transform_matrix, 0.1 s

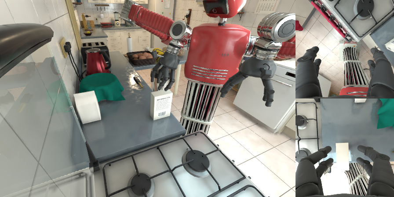R 464 -217 1058, 25 -25 -94, -71 -70 0, 65, tips 18 -41 146, 18 40 146, -18 40 147, -18 -40 146. L 471 127 1082, 0 0 -100, 0 -100 0, 126, tips 18 74 147, 18 -74 147, -18 -74 147, -18 74 147. Camera 1019 -44 1362, -76 -32 -56, -39 92 1
right matrix: 0.655 -0.715 0.246 0.464 -0.669 -0.699 -0.252 -0.217 0.352 0.000 -0.936 1.058; gripper: 0.065; thumb: 0.018 -0.041 0.146; index: 0.018 0.040 0.146; middle: -0.018 0.040 0.147; ring: -0.018 -0.040 0.146
left matrix: 1.000 0.001 -0.002 0.471 0.001 -1.000 0.000 0.127 -0.002 0.000 -1.000 1.082; gripper: 0.126; thumb: 0.018 0.074 0.147; index: 0.018 -0.074 0.147; middle: -0.018 -0.074 0.147; ring: -0.018 0.074 0.147

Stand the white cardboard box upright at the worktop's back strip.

right matrix: 0.655 -0.714 0.246 0.453 -0.669 -0.700 -0.250 -0.193 0.351 0.000 -0.936 1.058; gripper: 0.067; thumb: 0.018 -0.040 0.147; index: 0.018 0.042 0.146; middle: -0.018 0.042 0.146; ring: -0.018 -0.042 0.146
left matrix: 1.000 0.001 -0.001 0.471 0.001 -1.000 0.000 0.127 -0.001 0.000 -1.000 1.082
